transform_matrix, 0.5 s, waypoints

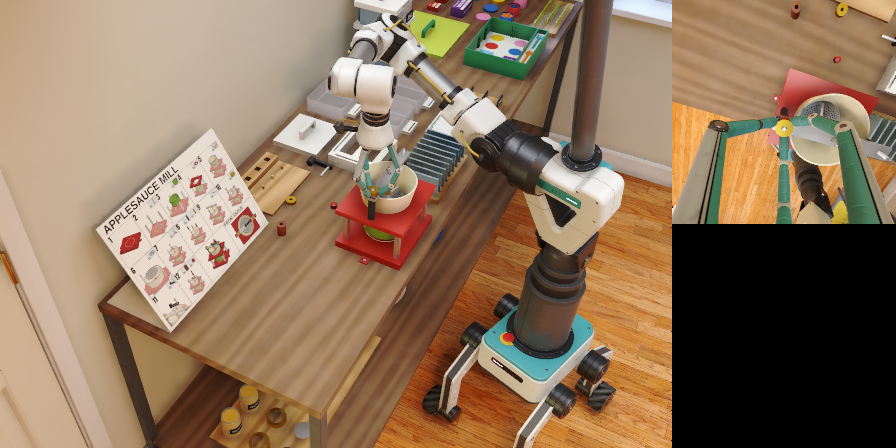R 414 -329 998, 0 1 -100, -100 -9 0, 22, tips 0 -17 198, 15 9 198, -15 9 199. Base. Camera 1375 553 2119, -50 -53 -69, -73 69 0
matrix: 0.095 -0.996 -0.001 0.414 -0.995 -0.095 0.006 -0.329 -0.006 0.000 -1.000 0.998; gripper: 0.022; thumb: 0.000 -0.017 0.198; index: 0.015 0.009 0.198; middle: -0.015 0.009 0.199
base: 0.000 0.000 0.000

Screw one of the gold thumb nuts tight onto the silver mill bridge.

matrix: -0.848 -0.530 -0.005 0.414 -0.530 0.848 0.005 -0.329 0.001 0.007 -1.000 0.998; gripper: 0.007; thumb: 0.000 0.000 0.192; index: -0.010 -0.004 0.187; middle: 0.009 -0.004 0.189
